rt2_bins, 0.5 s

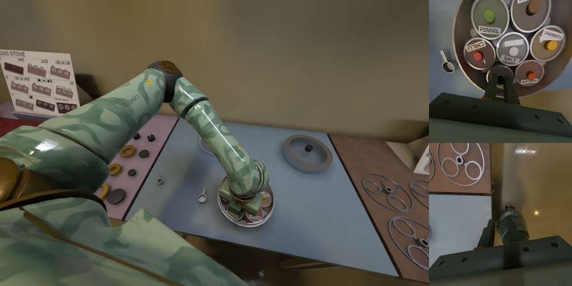R 343 -402 182, 0 0 -100, -82 -57 0, 25. L 308 62 59, 1 1 -100, 0 -100 -1, 15. Base. Camera 126 40 555, 59 34 -73, 50 -87 0

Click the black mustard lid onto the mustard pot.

0 128 128 128 128 128 128 198 129 128 144 128 128 128 255 128 128 128
